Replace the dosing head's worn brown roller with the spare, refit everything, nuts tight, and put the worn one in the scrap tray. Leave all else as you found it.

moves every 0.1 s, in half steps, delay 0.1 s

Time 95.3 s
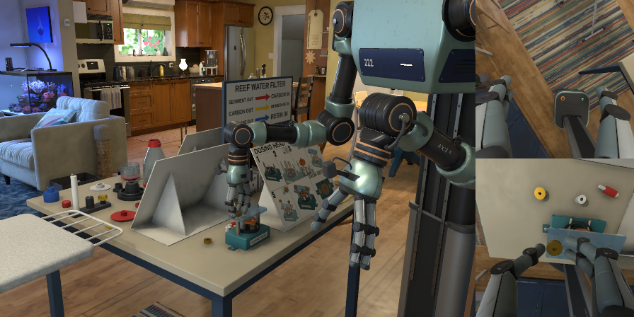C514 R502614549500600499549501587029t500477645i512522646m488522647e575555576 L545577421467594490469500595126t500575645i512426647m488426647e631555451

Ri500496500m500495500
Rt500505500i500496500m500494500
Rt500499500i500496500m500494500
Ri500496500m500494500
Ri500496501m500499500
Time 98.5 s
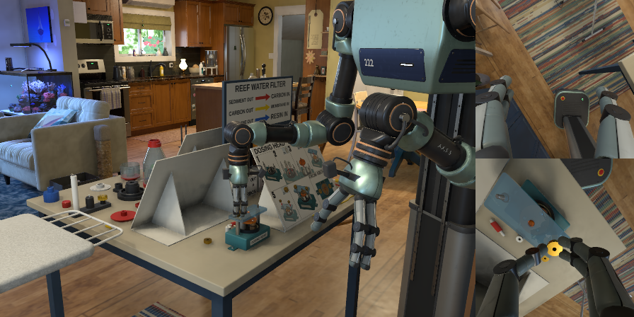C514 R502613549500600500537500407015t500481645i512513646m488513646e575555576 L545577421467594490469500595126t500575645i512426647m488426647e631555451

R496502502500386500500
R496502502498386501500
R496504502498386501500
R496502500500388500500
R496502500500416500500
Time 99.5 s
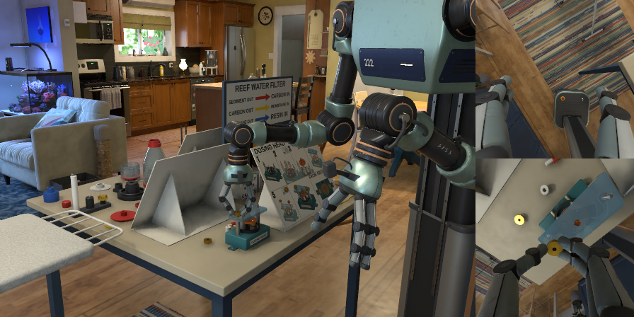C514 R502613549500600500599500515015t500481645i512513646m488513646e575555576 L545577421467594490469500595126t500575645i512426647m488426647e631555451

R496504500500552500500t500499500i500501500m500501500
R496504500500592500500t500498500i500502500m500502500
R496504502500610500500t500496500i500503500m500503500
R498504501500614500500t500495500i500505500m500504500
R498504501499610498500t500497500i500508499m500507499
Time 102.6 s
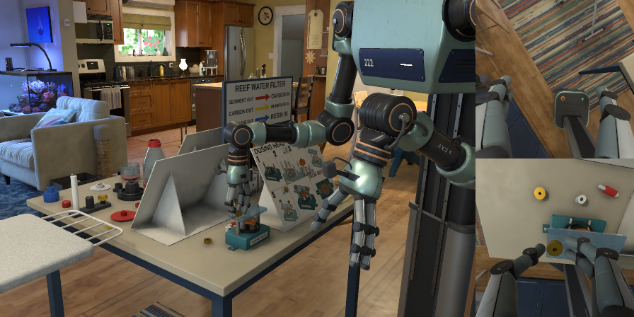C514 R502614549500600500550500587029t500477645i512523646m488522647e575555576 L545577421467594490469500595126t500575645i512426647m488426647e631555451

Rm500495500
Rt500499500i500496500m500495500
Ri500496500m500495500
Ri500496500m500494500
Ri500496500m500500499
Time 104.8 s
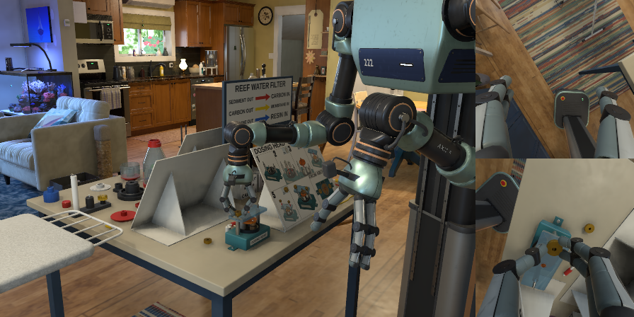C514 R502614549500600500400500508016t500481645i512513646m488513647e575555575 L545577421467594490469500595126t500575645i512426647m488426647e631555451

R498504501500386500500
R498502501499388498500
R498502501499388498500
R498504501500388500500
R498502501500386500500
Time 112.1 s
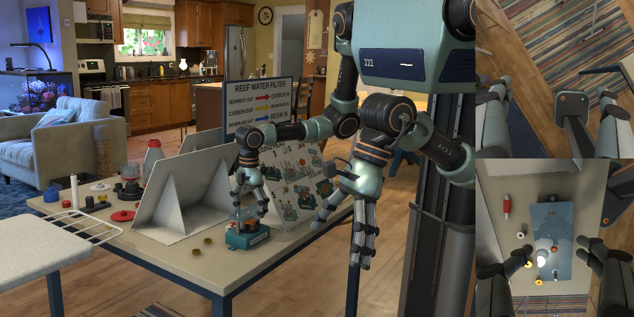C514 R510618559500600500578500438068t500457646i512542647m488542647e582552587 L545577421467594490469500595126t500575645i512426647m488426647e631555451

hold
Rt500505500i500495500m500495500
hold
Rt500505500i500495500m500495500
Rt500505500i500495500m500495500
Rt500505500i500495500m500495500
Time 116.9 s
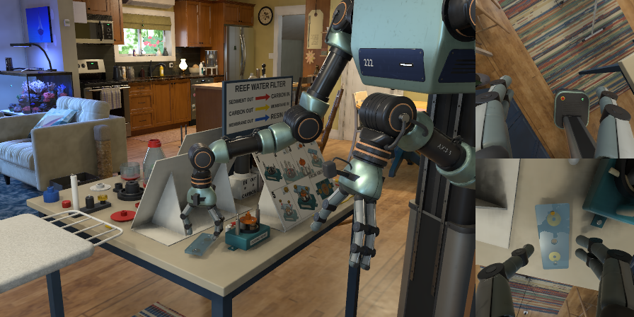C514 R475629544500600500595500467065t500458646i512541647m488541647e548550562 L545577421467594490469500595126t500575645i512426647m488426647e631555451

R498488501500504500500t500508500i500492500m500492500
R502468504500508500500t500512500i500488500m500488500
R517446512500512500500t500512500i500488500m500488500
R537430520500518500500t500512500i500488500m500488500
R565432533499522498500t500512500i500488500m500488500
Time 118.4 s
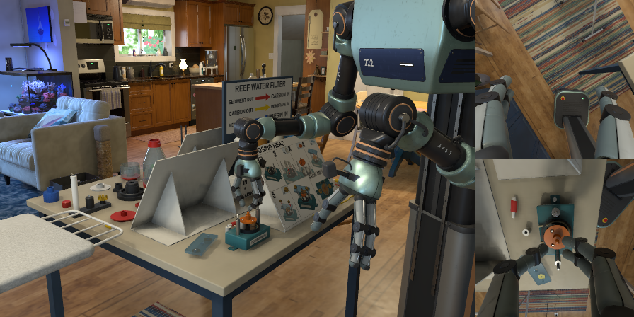C514 R509612560500600500578500438019t500482644i512518646m488518646e581550590 L545577421467594490469500595126t500575645i512426647m488426647e631555451

Ri500502501m500502501
hold
hold
R498510501
R497518499
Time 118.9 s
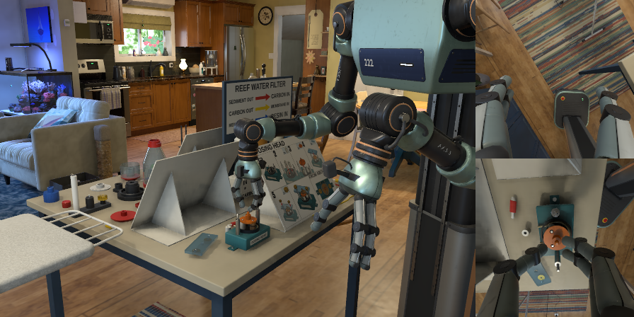C514 R509613560500600500578500438022t500480645i512519647m488519647e581551590 L545577421467594490469500595126t500575645i512426647m488426647e631555451

R497526499
R498528501
R498526501
R498522501
R496516502
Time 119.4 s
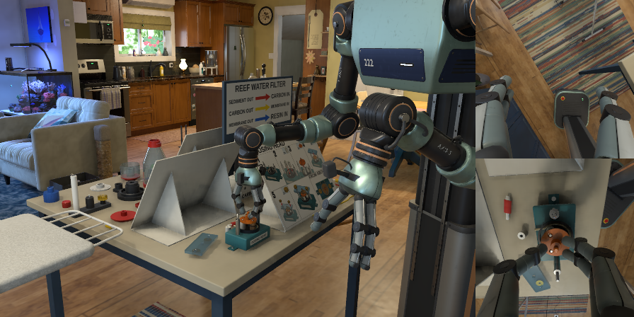C514 R510619559500600500578500438022t500480645i512519647m488519647e581552588 L545577421467594490469500595126t500575645i512426647m488426647e631555451

R496512502
R496508502
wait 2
Rt500505500i500495500m500495500
hold
Rt500505500i500495500m500495500
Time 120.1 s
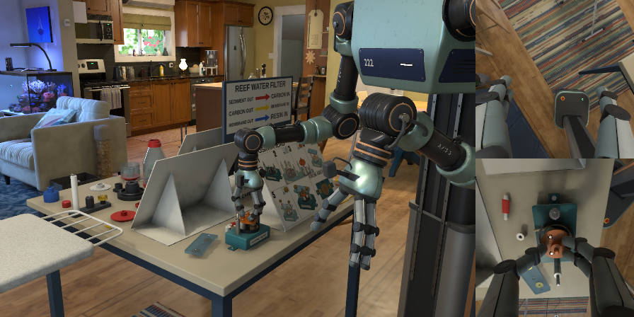C514 R510620559500600500578500438021t500481646i512519647m488519647e581552587 L545577421467594490469500595126t500575645i512426647m488426647e631555451

Rt500505500i500495500m500495500
Rt500505500i500495500m500495500
Rt500501500i500495500m500495500
Rt500503499i500498499m500498499
Rt500507496i500495497m500495497
Rt500512494i500493496m500493496
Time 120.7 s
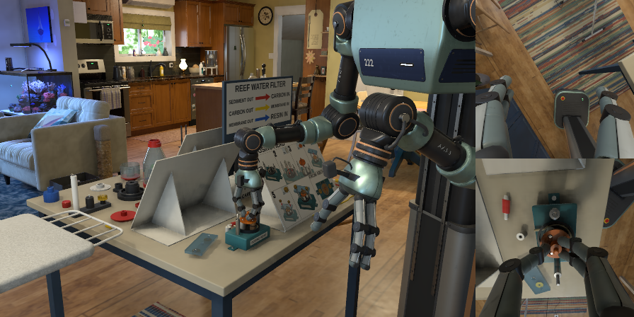C514 R510620559500600500578500438010t500485646i512512647m488512647e581552587 L545577421467594490469500595126t500575645i512426647m488426647e631555451

hold
R498500501t500510496i500492497m500492497
R498492501
R498480501
R497468499
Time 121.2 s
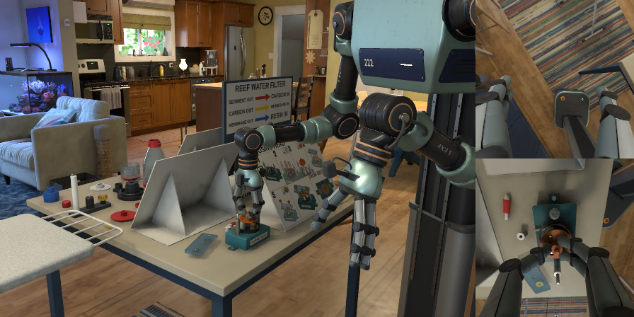C514 R510619559500600500578500438008t500488645i512512646m488512646e581552587 L545577421467594490469500595126t500575645i512426647m488426647e631555451

R491454491
R482440478
R470454452
R456490424
R448526408
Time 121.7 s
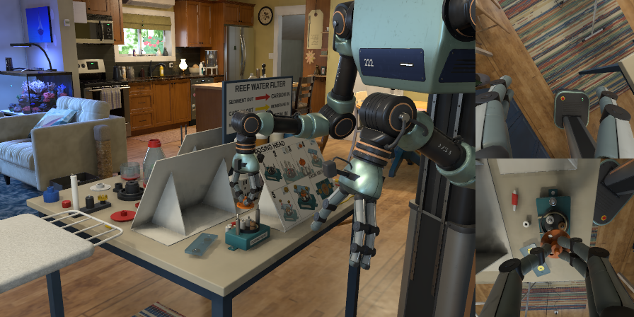C514 R507606554500600500578500438008t500487645i512512646m488512646e578553584 L545577421467594490469500595126t500575645i512426647m488426647e631555451

R449552409
R456570419
R461578430
R467578443
R473572453
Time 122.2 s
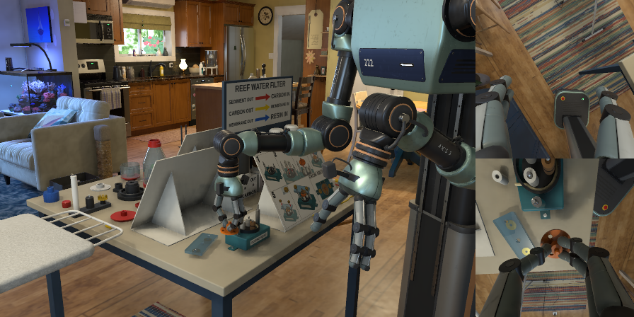C514 R494619531501600500578499438008t500487645i512512646m488512646e567556556 L545577421467594490469500595126t500575645i512426647m488426647e631555451

R479564466
R486554480
R493542490
R497530499
R496522502
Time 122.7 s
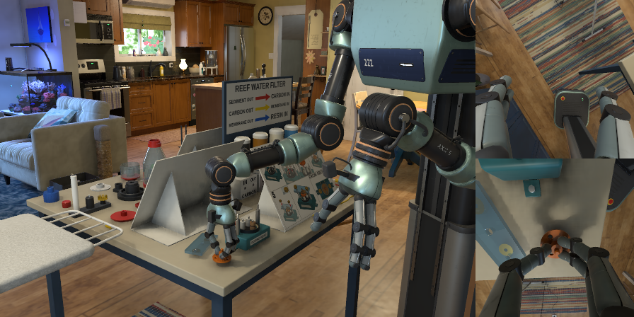C514 R490634522501600500578500438008t500487645i512512646m488512646e560554548 L545577421467594490469500595126t500575645i512426647m488426647e631555451

R496516502
hold
R496506502
hold
hold
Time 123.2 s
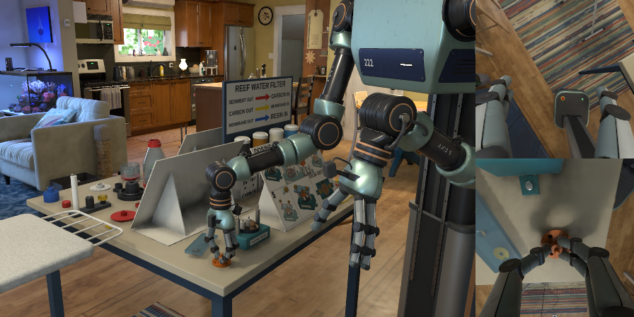C514 R490637522500600500578500438008t500487645i512512646m488512646e559554548 L545577421467594490469500595126t500575645i512426647m488426647e631555451

Rt500507497i500494498m500494498
R498504501t500502499i500498499m500498499
Rt500499500i500501500m500501500
R497502499t500498500i500502500m500502500
R496494500t500498500i500503500m500503500
R496484502i500502500m500502500
R501468506
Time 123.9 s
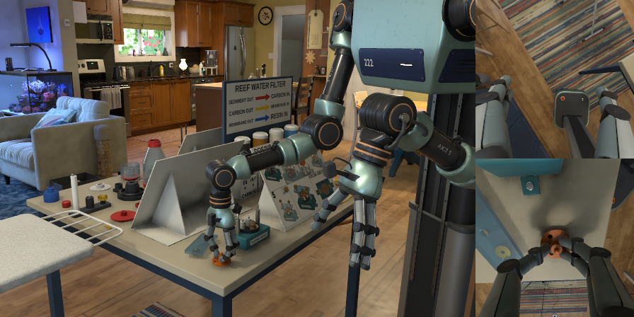C514 R490635522500600500578500438013t500485645i512515646m488515646e559554548 L545577421467594490469500595126t500575645i512426647m488426647e631555451

R506450513t500499500
R518438531t500499500i500501500m500501500
R533434553t500498500
R543434570
R548442579
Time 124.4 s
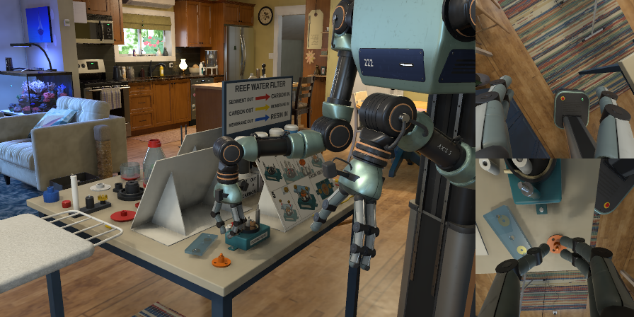C514 R496619531500600500578500438016t500483645i512516646m488516646e568556554 L545577421467594490469500595126t500575645i512426647m488426647e631555451

R551452586
R553466585
R549492576
R540518563
R525536541
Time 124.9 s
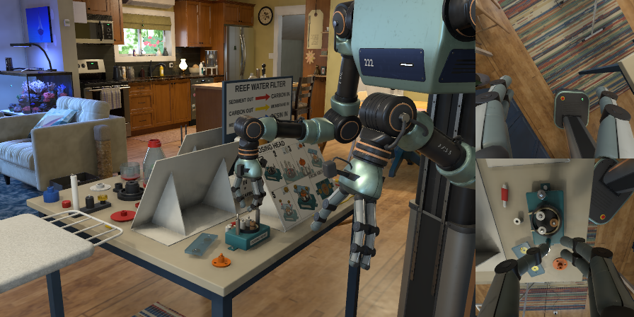C514 R510610552500600500578500438017t500482645i512516646m488516646e581554580 L545577421467594490469500595126t500575645i512426647m488426647e631555451

R512546523
R502540508
R499530503
R496520502
R497512504
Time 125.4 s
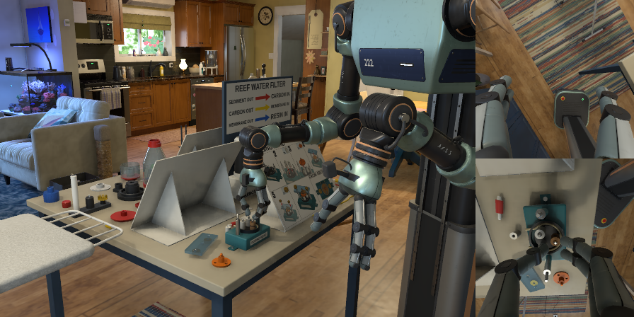C514 R513619556500600500578500438017t500482645i512516646m488516646e585552585 L545577421467594490469500595126t500575645i512426647m488426647e631555451

R497508504
hold
hold
hold
R498512501
R498522501
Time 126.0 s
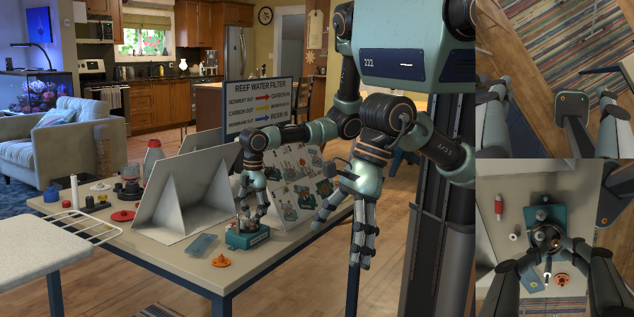C514 R513620557500600500578500438017t500482645i512516646m488516646e585552585 L545577421467594490469500595126t500575645i512426647m488426647e631555451

R498526501
R498526501
R498522501
R498516501
Rt500500501
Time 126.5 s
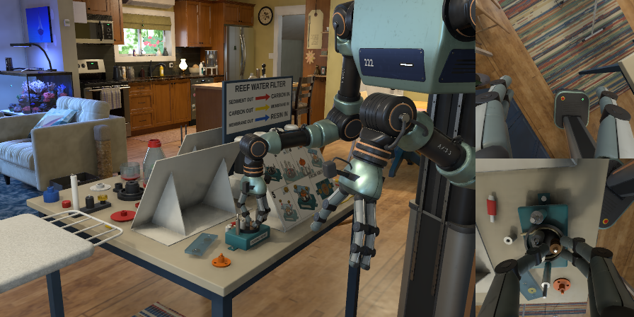C514 R514625556500600500578500438017t500483645i512516646m488516646e585553583 L545577421467594490469500595126t500575645i512426647m488426647e631555451

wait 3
Rt500499500
hold
Rt500502500i500498500m500498500
Rt500505500i500495500m500495500
hold
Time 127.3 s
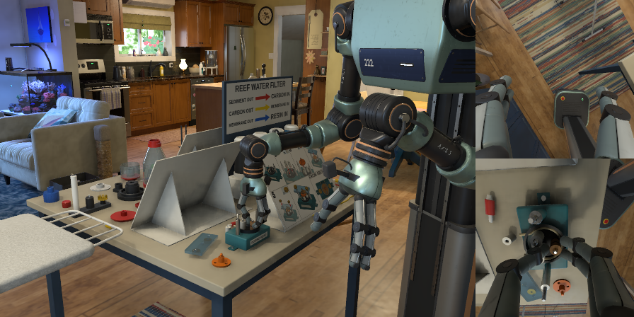C514 R514625556500600500578500438015t500484645i512516646m488516646e585553583 L545577421467594490469500595126t500575645i512426647m488426647e631555451

Rt500499500i500495500m500495500
Ri500495500m500501500
Ri500498500
Rt500506498i500499499m500497499
Rt500509497i500497498m500494498
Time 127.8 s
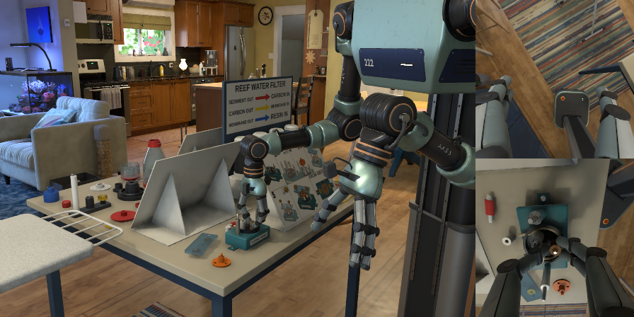C514 R514625556500600500578500438011t500484646i512510647m488514647e585553583 L545577421467594490469500595126t500575645i512426647m488426647e631555451

Rt500510497i500496498m500493498
R496498502t500507498m500495498
R498488501i500497499m500494498
R497478499
R497474499
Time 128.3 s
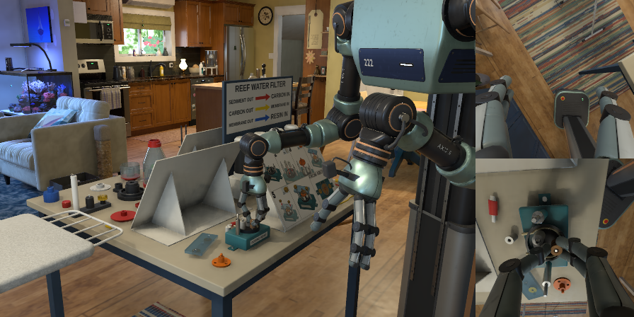C514 R514623557500600500578500438008t500486645i512510646m488513647e585553583 L545577421467594490469500595126t500575645i512426647m488426647e631555451

R497472499500498500500
R498472496500494500500
R495480476500482500500
R492494448500468500500
R489518427500456500500
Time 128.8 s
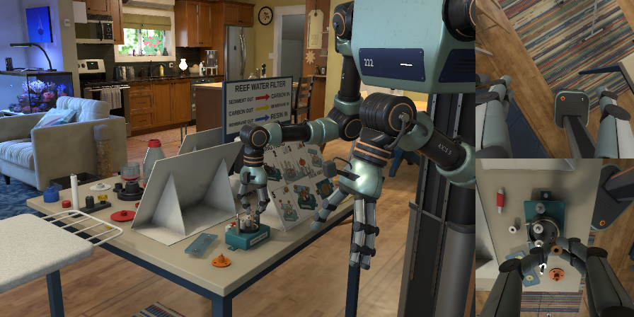C514 R513616551500600500586500449008t500487645i512510646m488513647e586554579 L545577421467594490469500595126t500575645i512426647m488426647e631555451

R489544419500448500500
R491560427500446500500
R493564450500452500500t500507497i500497499m500493497
R494560474500462500500t500508497i500496499m500492497
R495552489500472500500
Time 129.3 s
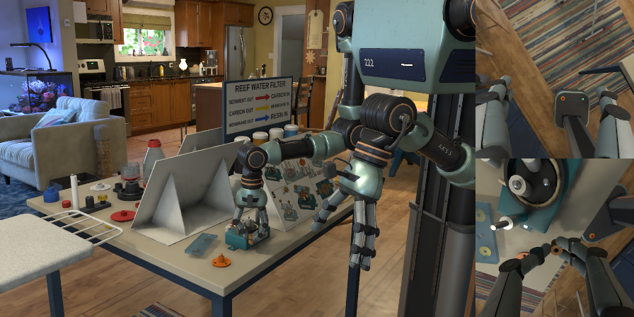C514 R511628534500600500599500488008t500487645i512510646m488513647e584557560 L545577421467594490469500595126t500575645i512426647m488426647e631555451

R497542495500482500500t500507497
R496528497500492500500t500506498i500497499m500493498
R498520501i500498499m500494498
R498514501
hold
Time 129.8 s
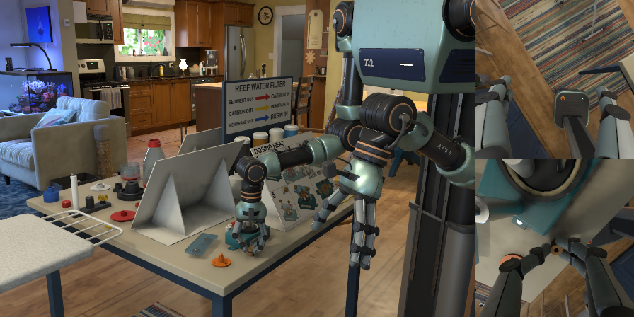C514 R511636533500600501600500500008t500487645i512510646m488513647e582557558 L545577421467594490469500595126t500575645i512426647m488426647e631555451

R496506502
hold
hold
R498504501t500505498m500494498
R498502501t500502499i500499499m500498499
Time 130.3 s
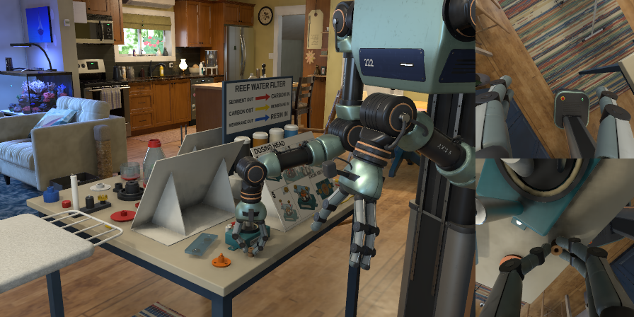C514 R511636533500600500600500500008t500487645i512510646m488513647e582557558 L545577421467594490469500595126t500575645i512426647m488426647e631555451

Rt500499500i500501500m500501500
R496502502t500498500i500502500m500502500
R498494501t500497500i500503500m500503500
R498482501500502500500t500496500i500505500m500504500
R498464501500520500500t500495500i500507500m500505500
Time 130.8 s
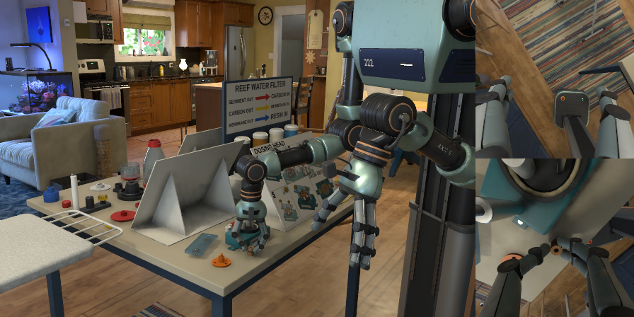C514 R511635533500600500600500499013t500484646i512512646m488516647e582557558 L545577421467594490469500595126t500575645i512426647m488426647e631555451

R496446502500544500500m500503500
R493424508500570500500
R488410521500590500500
R479418544499598498500
R470434566499598498500
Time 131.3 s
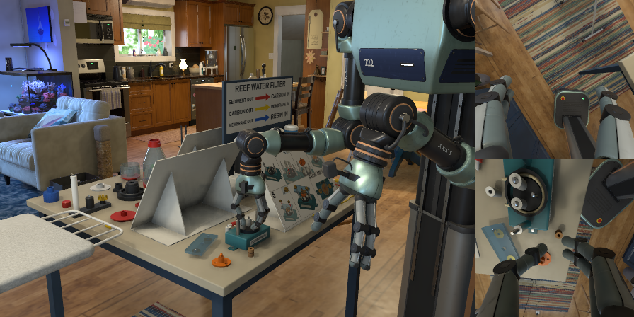C514 R510615536499600500583501444023t500480646i512519646m488519647e584557561 L545577421467594490469500595126t500575645i512426647m488426647e631555451

R459462585499598498500
R457492593499598498500
R456520595500602500500
R457544590500602500500
R463560579500600500500
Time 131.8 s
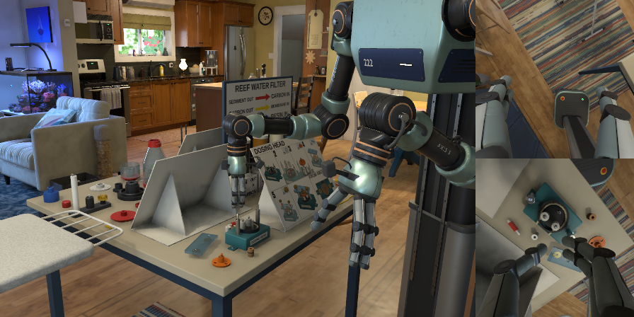C514 R499611562500600500494500400023t500480646i512519646m488519647e571550589 L545577421467594490469500595126t500575645i512426647m488426647e631555451

R472570561500590500500
R481570538498572501500
R486562522501558502500
R492550511501544502500
R496536504501528502500
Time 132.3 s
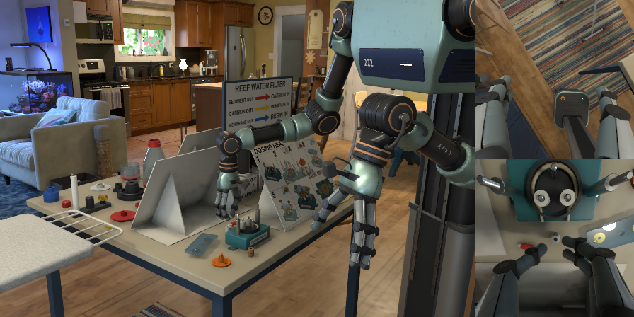C514 R495627572500600500437500423023t500480646i512519646m488519647e568549590 L545577421467594490469500595126t500575645i512426647m488426647e631555451

R499524503500514500500
R498516501
R496510502500500500500
R496508502
hold
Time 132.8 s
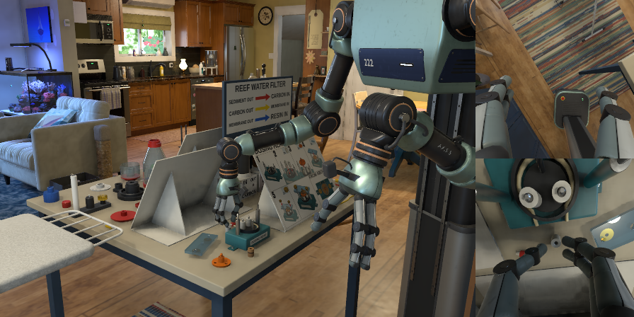C514 R495631572500600500430500429023t500480646i512519646m488519647e567550588 L545577421467594490469500595126t500575645i512426647m488426647e631555451

hold
hold
R496512502
R496522502
R496526502
R498526501
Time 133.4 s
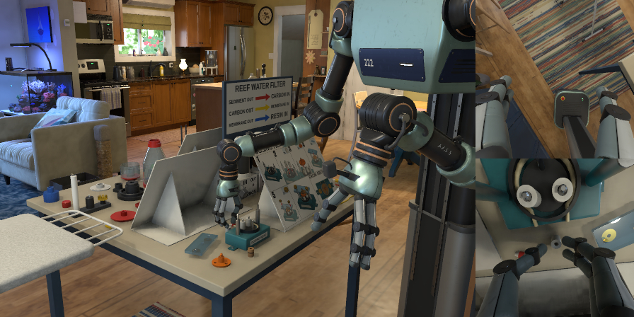C514 R495632572500600500430500429023t500480646i512519646m488519647e567551587 L545577421467594490469500595126t500575645i512426647m488426647e631555451

R496522502
R496516502
hold
hold
hold
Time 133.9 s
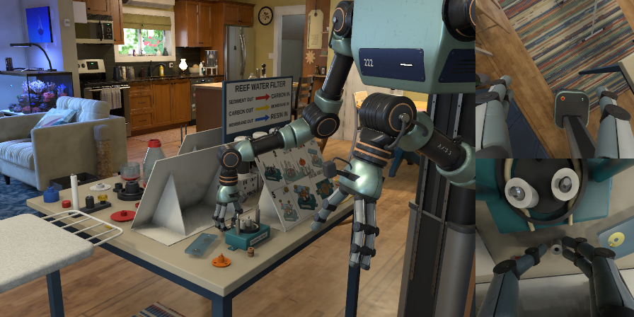C514 R495636572500600500430500429023t500480646i512519646m488519647e566551585 L545577421467594490469500595126t500575645i512426647m488426647e631555451

Rt500505500i500496501m500494500
hold
Rt500505500i500496500m500494500
Rt500505500i500494500m500494500
Rt500505500i500494500m500494500
Rt500505500m500494500
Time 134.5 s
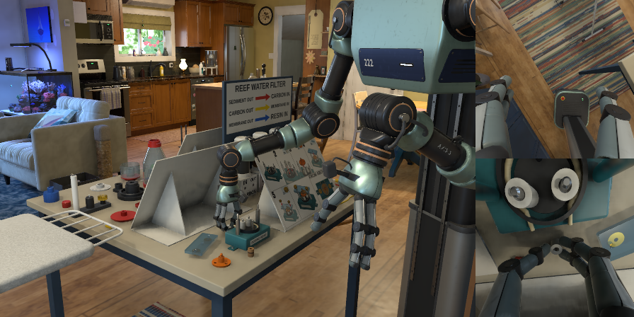C514 R495636572500600500430500429010t500486646i512514647m488512647e566551585 L545577421467594490469500595126t500575645i512426647m488426647e631555451

Rt500502499i500498499m500497499
Rt500505498i500496498m500496498
Rt500509496i500494497m500493496
Rt500510495
R496500502t500510496i500493498m500492497
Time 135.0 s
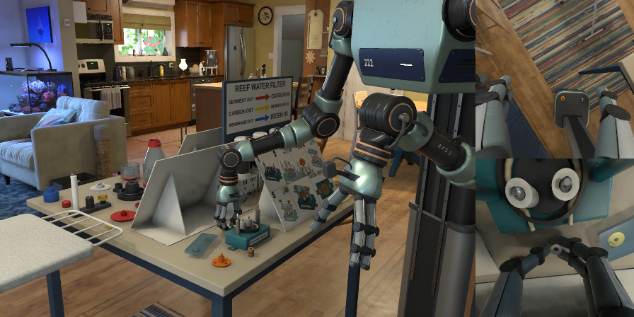C514 R495636572500600500430500429007t500487646i512512647m488511647e566551586 L545577421467594490469500595126t500575645i512426647m488426647e631555451

R496492502i500493497
R498482501500492500500
R498472501500474500500
R501460497500450500500
R507446492499428498500
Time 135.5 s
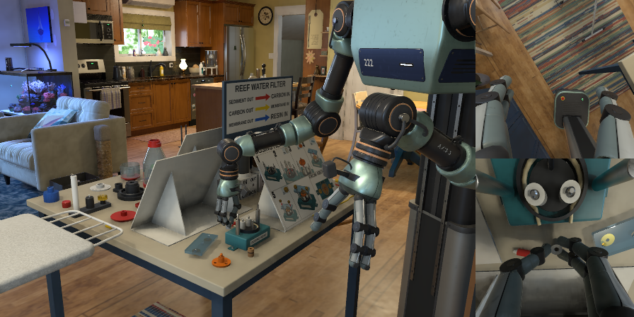C514 R495629572499600500446500416007t500487645i512511647m488511647e568550589 L545577421467594490469500595126t500575645i512426647m488426647e631555451

R517438485499410498500
R531438473500396500500
R542450464500394500500
R549468458502400499500
R547488459501412497500
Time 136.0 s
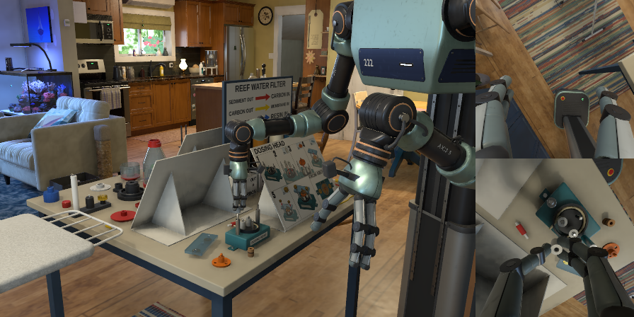C514 R505613564499600500535501406007t500487645i512511646m488511647e577549593 L545577421467594490469500595126t500575645i512426647m488426647e631555451

R539502465499426498500
R529512472499440498500
R519518484499458498500
R511518490500470500500
R503514496500484500500
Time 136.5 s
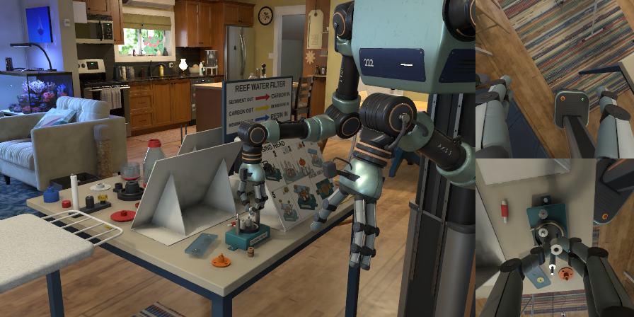C514 R513615557500600500576500435007t500487645i512511646m488511647e585552587 L545577421467594490469500595126t500575645i512426647m488426647e631555451

R500510500
R498506501500498500500
hold
hold
R497508499
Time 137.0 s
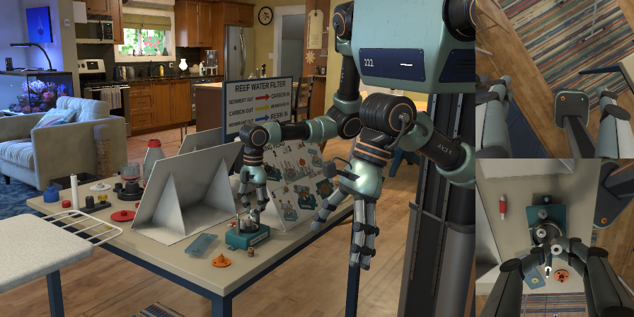C514 R513616557500600500578500438007t500487645i512511646m488511647e585552586 L545577421467594490469500595126t500575645i512426647m488426647e631555451

R497512499
R497512499
R496512502
R496512502
R496514502
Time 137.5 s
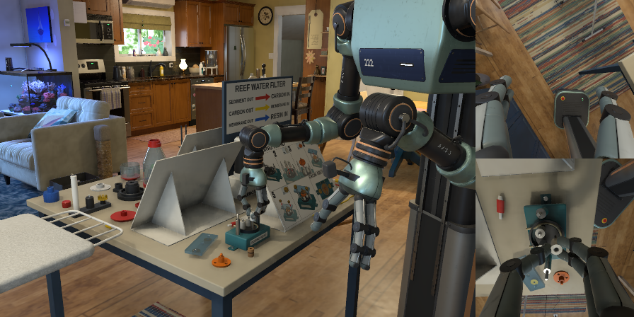C514 R513618556500600500578500438007t500487645i512511646m488511647e585552585 L545577421467594490469500595126t500575645i512426647m488426647e631555451

R496516502
R498518501
R498522501
R498524501
R497524499
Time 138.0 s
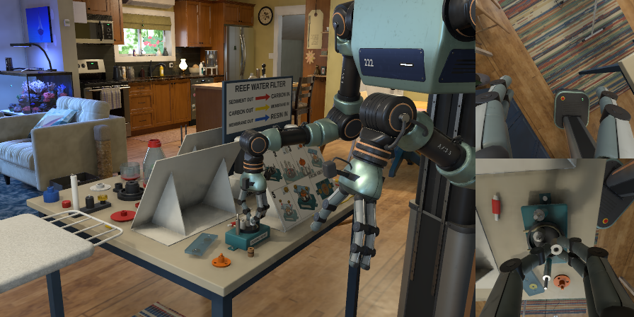C514 R513622556500600500578500438007t500487645i512511646m488510647e585553584 L545577421467594490469500595126t500575645i512426647m488426647e631555451

R498520501
R498516501
R496512502
R496508502
hold
